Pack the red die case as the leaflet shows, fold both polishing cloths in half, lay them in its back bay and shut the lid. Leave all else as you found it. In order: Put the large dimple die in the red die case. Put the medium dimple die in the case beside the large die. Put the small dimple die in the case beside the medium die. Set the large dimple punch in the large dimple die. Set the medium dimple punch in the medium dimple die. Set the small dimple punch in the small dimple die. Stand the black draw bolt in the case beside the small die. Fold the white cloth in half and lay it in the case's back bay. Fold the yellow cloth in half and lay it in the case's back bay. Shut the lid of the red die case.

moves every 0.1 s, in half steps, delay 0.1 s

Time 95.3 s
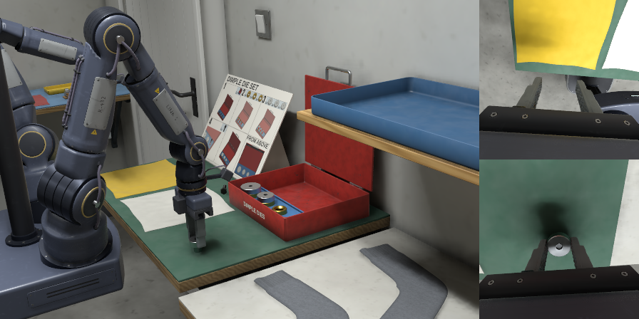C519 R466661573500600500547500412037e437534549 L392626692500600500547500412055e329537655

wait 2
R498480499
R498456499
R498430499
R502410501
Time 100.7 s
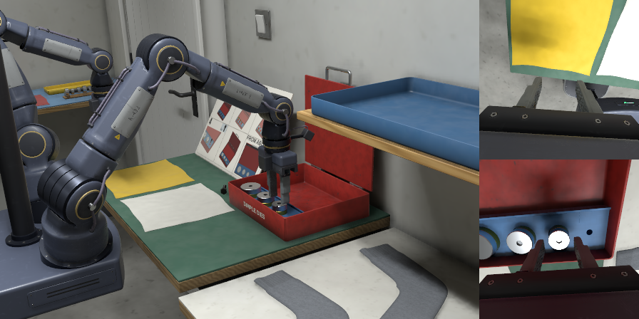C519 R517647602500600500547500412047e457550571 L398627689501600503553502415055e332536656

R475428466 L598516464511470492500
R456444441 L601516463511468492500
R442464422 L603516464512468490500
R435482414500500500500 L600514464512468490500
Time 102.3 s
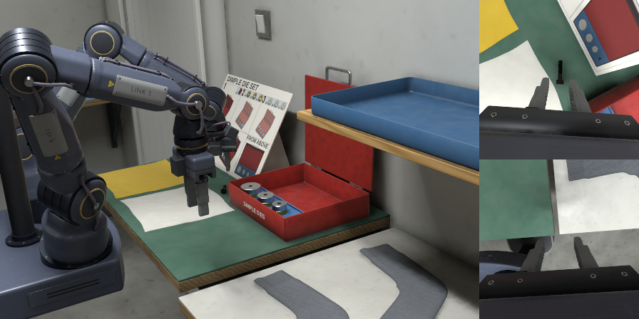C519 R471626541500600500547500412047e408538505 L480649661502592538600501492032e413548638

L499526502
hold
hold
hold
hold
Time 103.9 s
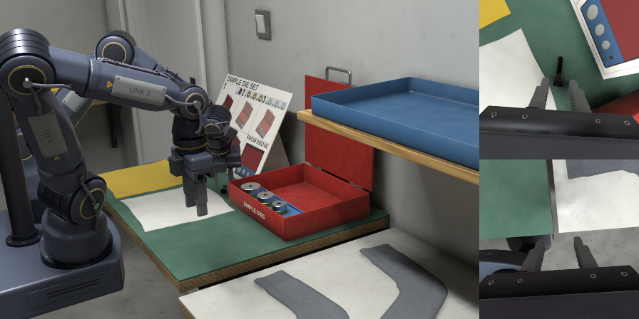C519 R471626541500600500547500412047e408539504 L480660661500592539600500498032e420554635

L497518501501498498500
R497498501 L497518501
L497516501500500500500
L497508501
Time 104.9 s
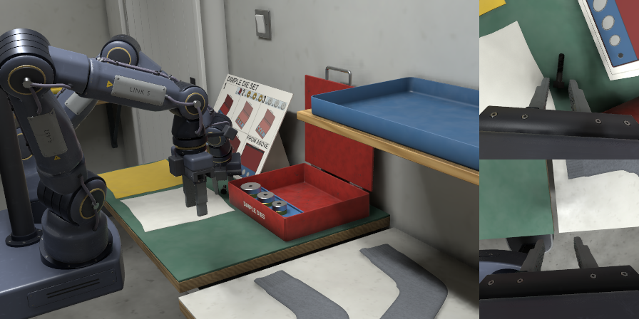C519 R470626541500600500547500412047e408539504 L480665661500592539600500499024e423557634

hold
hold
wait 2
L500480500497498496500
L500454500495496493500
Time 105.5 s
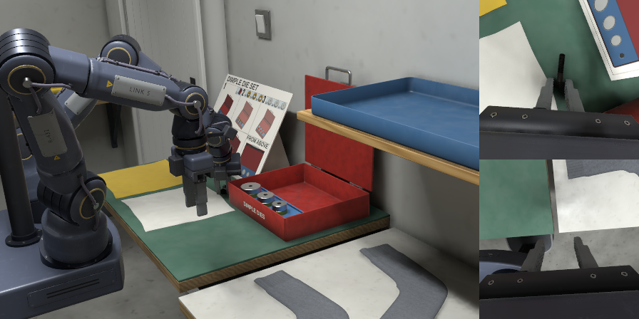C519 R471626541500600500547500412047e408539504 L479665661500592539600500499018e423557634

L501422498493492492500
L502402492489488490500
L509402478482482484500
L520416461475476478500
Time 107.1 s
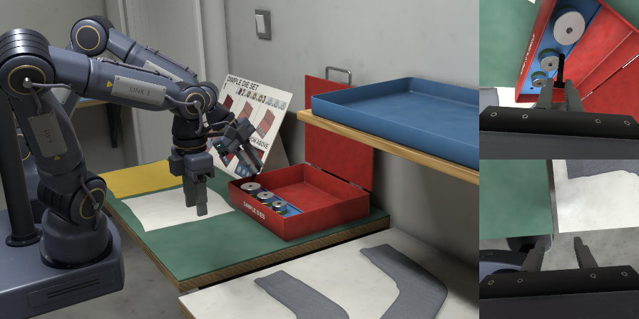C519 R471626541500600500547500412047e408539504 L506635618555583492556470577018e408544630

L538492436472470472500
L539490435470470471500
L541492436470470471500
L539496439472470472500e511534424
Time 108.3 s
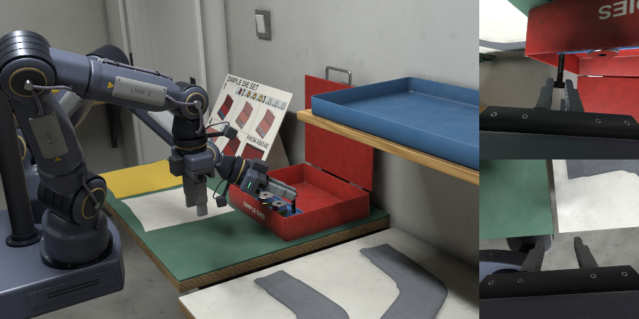C519 R471626541500600500547500412047e408539503 L525641589589546497503500600018e418560604

hold
L496510500497500501500e510504515
L494522499e519508528
L495524502497500501500e521510525
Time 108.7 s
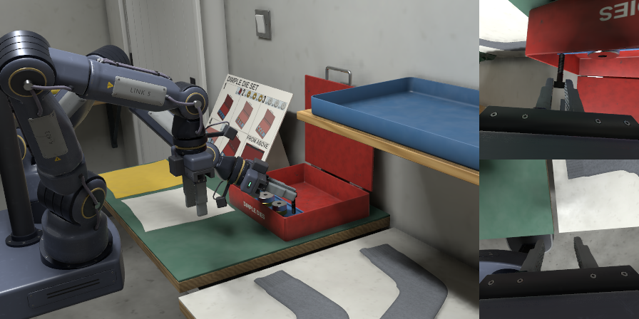C519 R470626541500600500547500412047e408539503 L525641589589546497503501600018e419560606

L497520501497500501500e515510515
L497514501
L496514500
L497512501499502502500
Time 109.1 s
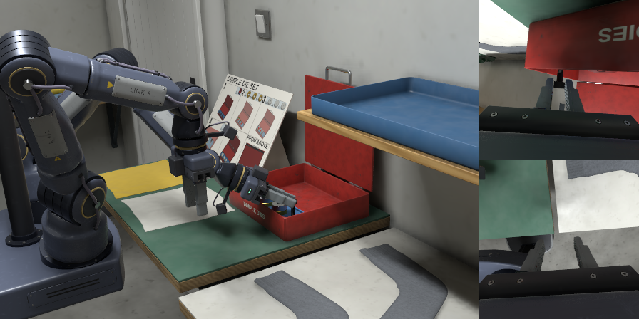C519 R470626541500600500547500412047e408539503 L525646589589546496503503600018e422562610

hold
hold
L496498500
hold
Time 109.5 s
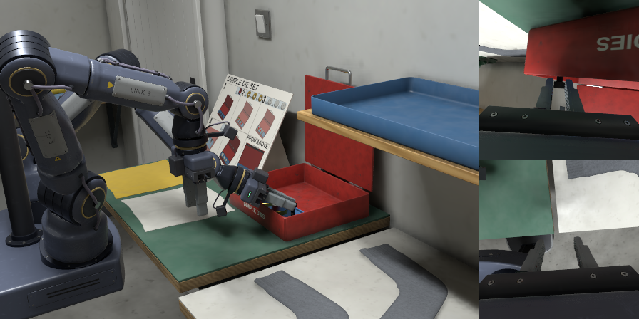C519 R471626541500600500547500412047e408539503 L525647589588547495504503600018e423563611

hold
L497510501
L497520501
L497514501
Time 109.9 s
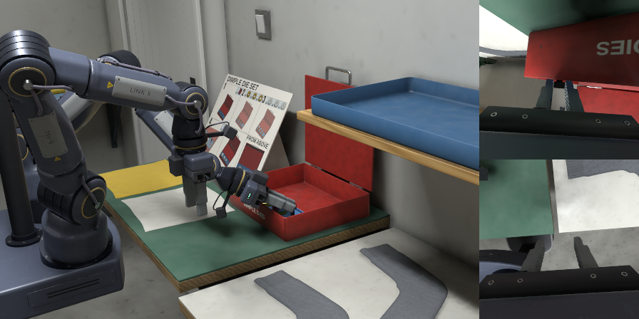C519 R471626541500600500547500412047e408539503 L525649589588547496503503600018e424563611

hold
L497498501
hold
L497498501500500500510
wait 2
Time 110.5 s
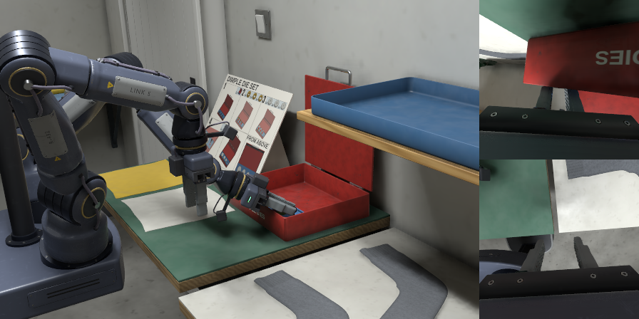C519 R471626541500600500547500412047e408539503 L525651589588547495504503600018e425564611

hold
hold
hold
hold
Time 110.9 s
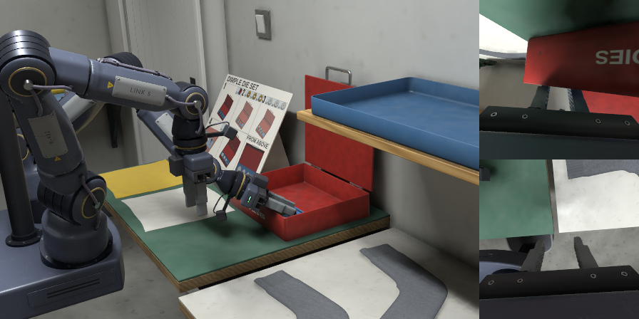C519 R471626541500600500547500412047e408539503 L525651589588547495504503600028e425564611

hold
hold
hold
hold
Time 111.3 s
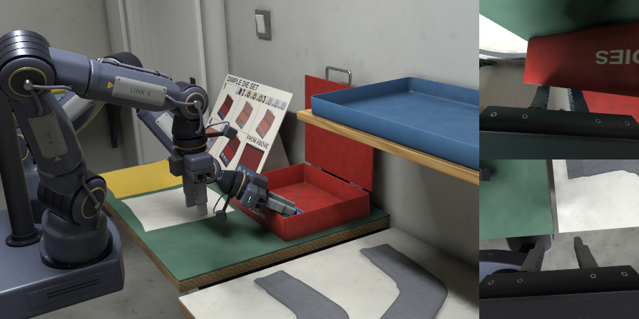C519 R471626541500600500547500412047e408539503 L525651589588547495504503600028e425564611

hold
hold
hold
hold
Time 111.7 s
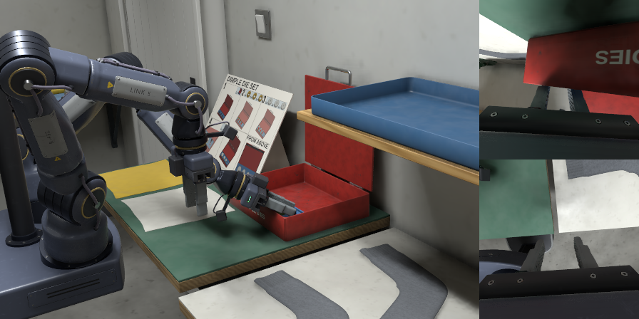C519 R471626541500600500547500412047e408539503 L525651589588547495504503600028e425564611

L497476501
L497454501501500498508
L493436505506504501500
R496498503501502498489 L485436512514510503500
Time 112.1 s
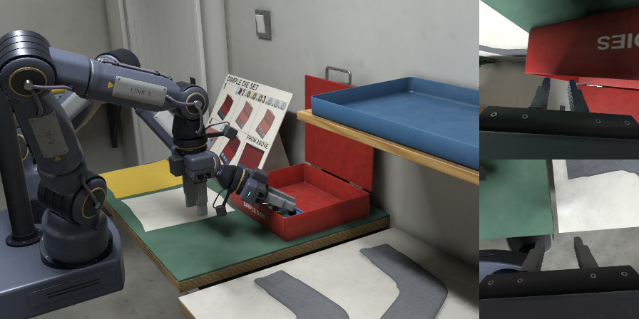C519 R471626541500600500547500412047e408539503 L525646589588546495504503600028e422561611

R496500512501506498500 L473454522527522505500
R494502520500510500500 L464484531538530509500
R494502524500512500500 L461496536545534510500
R492502523500514500500 L459502535545536508500
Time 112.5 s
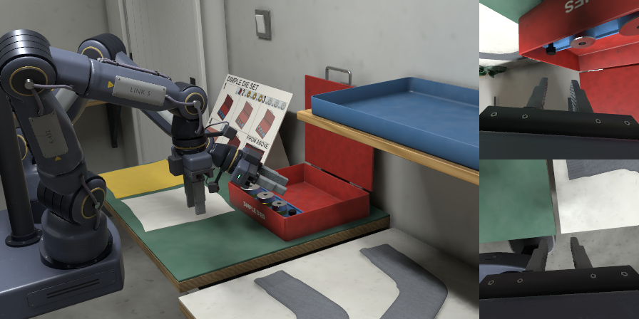C519 R470626543500600500543500410036e409539504 L520637593585552492519484597036e415552614

R491504529500518500500 L455502538547536509500
R492506537500522500500 L455502538546536511500
R491508543500524500500 L457502538548536512500
R490508545500526500500 L457504538547536509500
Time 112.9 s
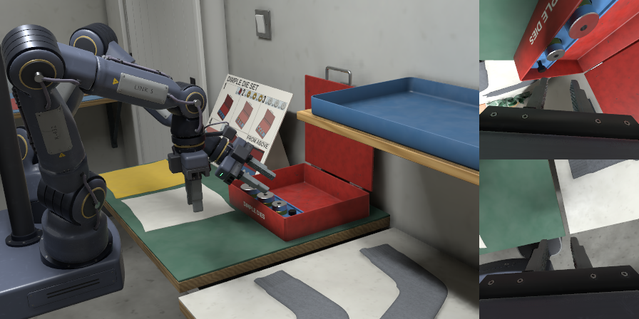C519 R469628549500600500530500405036e411537507 L511637601578561489546455577036e410547618

R490506545501526498500 L458504537545536510500
R489506546501526498500 L456502540545538510500
R491508547500526500500 L454502539545540510500
R491508547500526500500 L456502540543540509500
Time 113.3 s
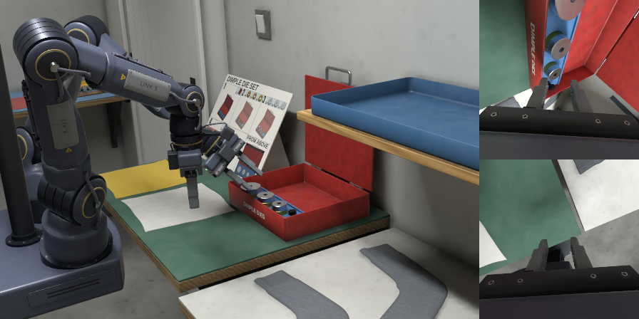C519 R467630559501600500510500401036e415535513 L502638609571570491567438540036e404542621

R490506545502526501500 L460502538538542509500
R489506546502528501500 L455502538538546509500
R491508547501528498500 L454502539537548511500
R489508546501526498500 L455502538535548511500
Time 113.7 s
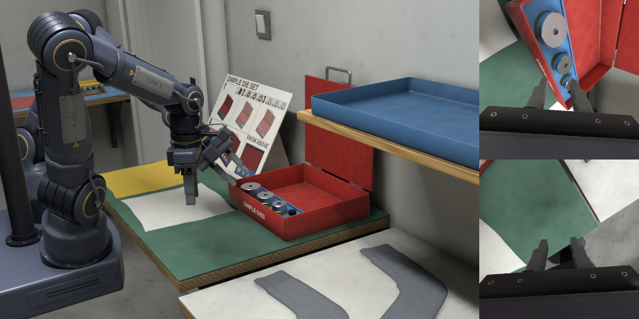C519 R466632569500600500490500401036e420533520 L493639618563577492577436496036e400539629

R489508546500526500500 L456502536533548511500e483494568
R489508546500526500500 L456502536530550511500e482496569
R490508545500528500500 L457502538530550511500e481498562
R492506545500528500500 L455502538530550511500e479500552
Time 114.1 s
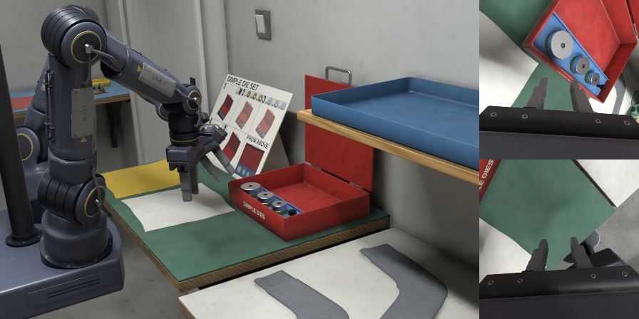C519 R464634579500600500470500405036e424532528 L483640626553584491572449453036e396537643

R490508545500526500500 L455502538530550511500e480500546
R490508545503526499500 L458500537528550510500
R492508545503526499500 L458502537527552509500
R489508546500526500500 L455502538527554509500
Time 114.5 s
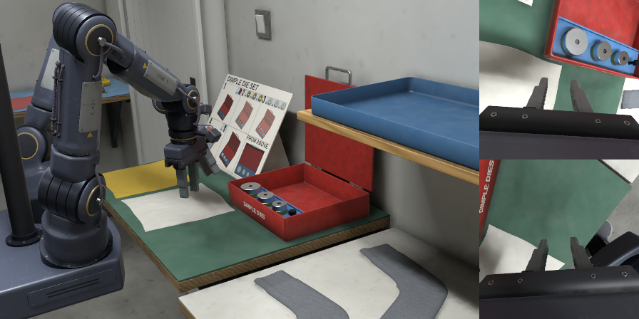C519 R463636589500600500451500413036e427531537 L474640634543590493550469419036e391537653

R490508545500526500500 L455500538524554510500
R491506543501526498500 L456500536521554511500
R491508543500526500500 L456502536519556510500
R492510545502528501500 L456502536517558511500
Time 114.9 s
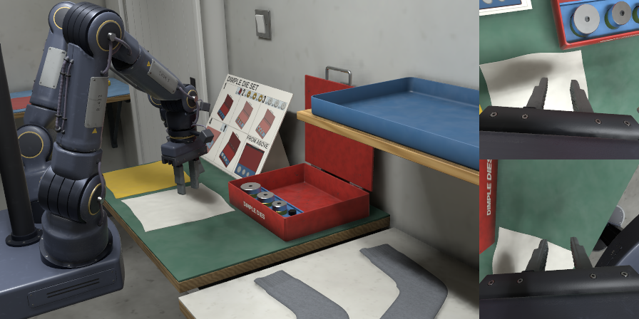C519 R461638600501600500434500425036e429531546 L465641643533594494514489402036e385537662

R490510545502528501500 L456502536514558512500
R491510543501526498500 L456500536512558511500
R493512539501524498500 L457500534512556511500
R491516538500522500500 L456500536511558513500
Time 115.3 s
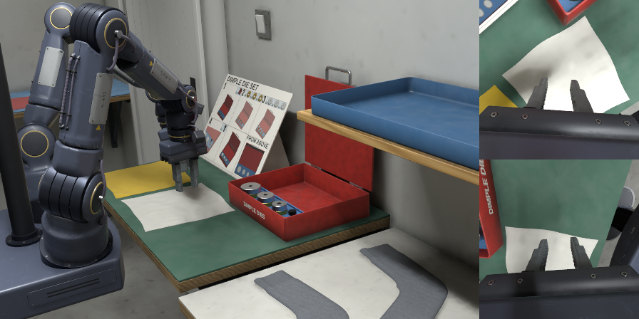C519 R459640610501600500420500440036e429532557 L455641651522597493470499404036e380538669

R494522533500520500500 L456500536511558513500
R494528529500518500500 L455500538511558513500
R494528524502514501500 L456502536512558511500
R496526520503512499500 L459508535511556510500
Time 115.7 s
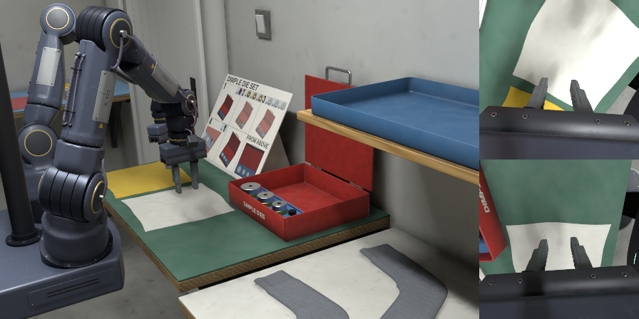C519 R458645617500600499411500454036e429534567 L445642659509599494432502426036e376539672

R495522513501508498500 L464524531511550510500
R497520505500504500500 L471542525509540509500
R500520500 L483550516504524505500
R501518498 L493544505502510501500
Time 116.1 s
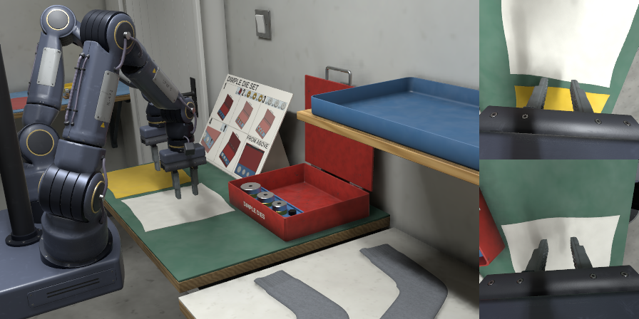C519 R457651621501600500409501460036e430536573 L438647666501600499410501456036e376541675

R498510499 L496524498502502501500
L499506497
hold
hold
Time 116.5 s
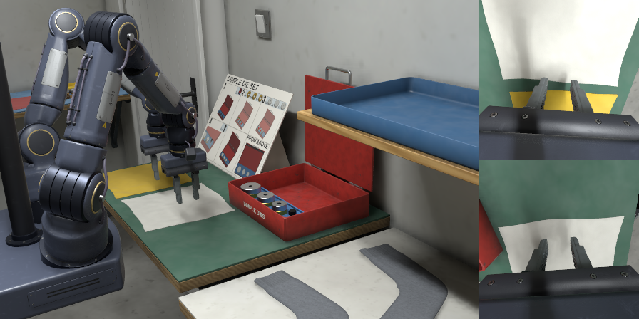C519 R457653621500600500408500460036e431537574 L437653667500600500408500460036e379543677

hold
hold
R499500497 L499498497
R500500496 L500498496
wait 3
R499512497 L499514497
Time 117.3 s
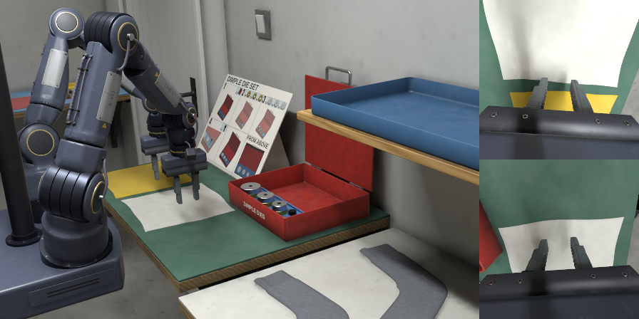C519 R458653621500600500408500460036e431537574 L437653667500600500408500460036e379543677

R501528494 L500530496
R502538492 L501540494
R502540492 L501540494
R500532496 L500532496498498499500
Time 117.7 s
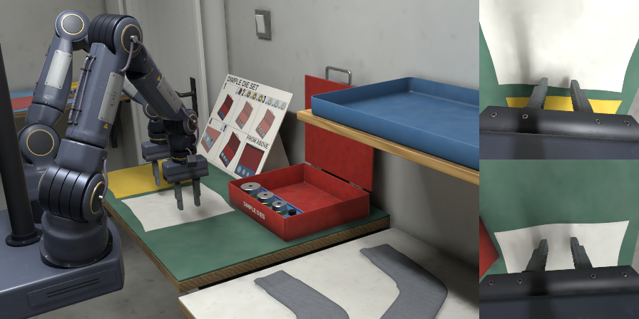C519 R458659620500600500408500460036e433539577 L438659666500600500408500460036e384545678

R500524496 L499524497
R499520497 L498520499
R499516497 L498516499
R498510499
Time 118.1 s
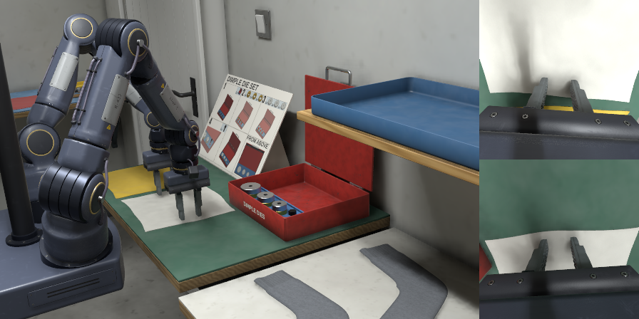C519 R458665619500600500408500460036e435542581 L438665666500600499409500459036e388547679

R501506498500500500492 L499506497500500500492
hold
hold
L498506499500500500492
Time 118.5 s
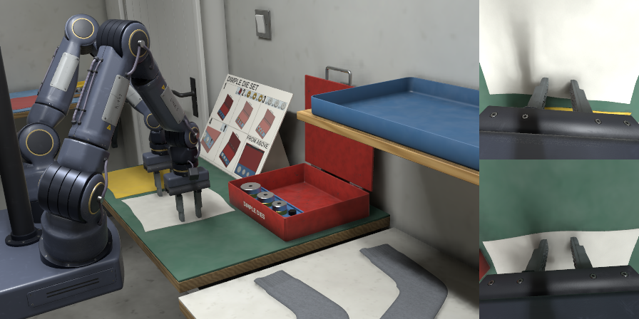C519 R458666619500600500409500460036e435542582 L438666666500600500409500459029e389548679

hold
R499504497500500500492 L498506499500500500492
hold
R499504497500500500492 L498506499500500500493
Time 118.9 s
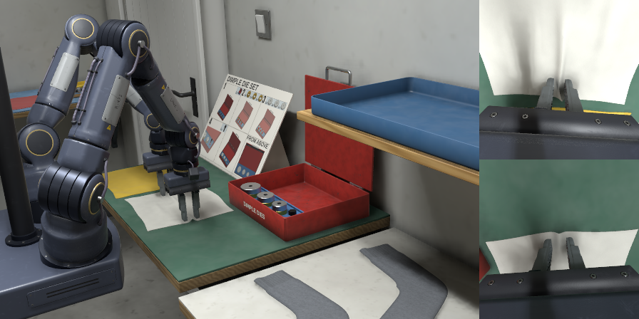C519 R458666619500600500409500460022e435542582 L438666666500600500409500459016e389548679

hold
R497504496500500500494 L496506498500500500497
hold
R499504497500500500497 L498506499500500500497
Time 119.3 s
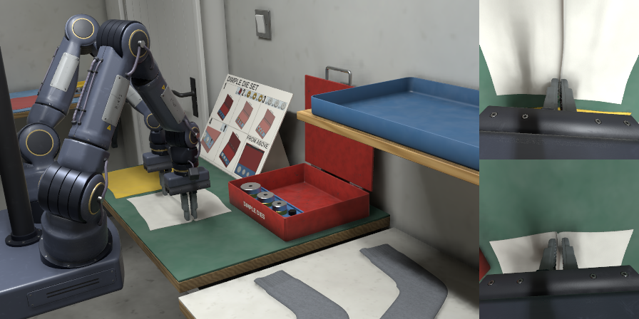C519 R458666619500600500409500460008e435542582 L438666666500600500409500459003e389548679

hold
R499504497500500500497
hold
hold
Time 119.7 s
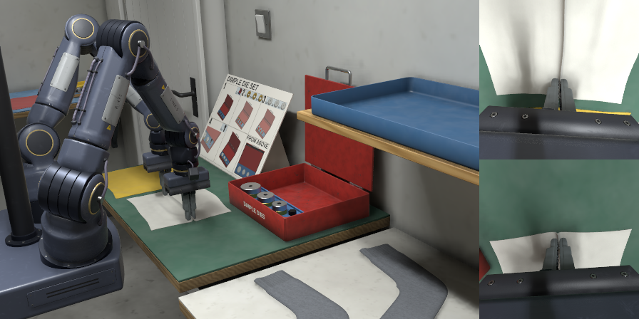C519 R458666619500600500409500460002e435542582 L438666666500600500409500459002e389548679

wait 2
R499484497 L498484499
R499458497 L498458499
R498432499 L499432497
R496416498 L499416497
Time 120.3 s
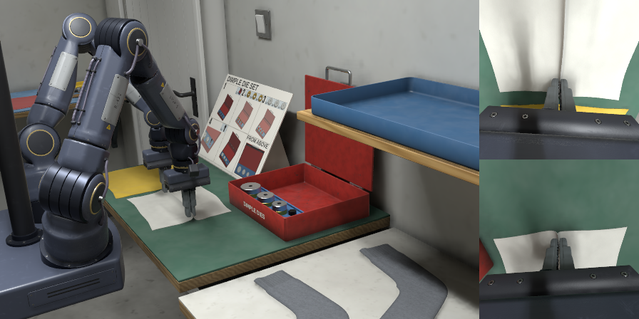C519 R458662619500600500409500460002e434540579 L438662666500600500409500459002e386546678

R497412496 L498412499
R501410498 L499410497
R505412496500500500500 L504412493
R513416489501500498500 L512416490501500498500
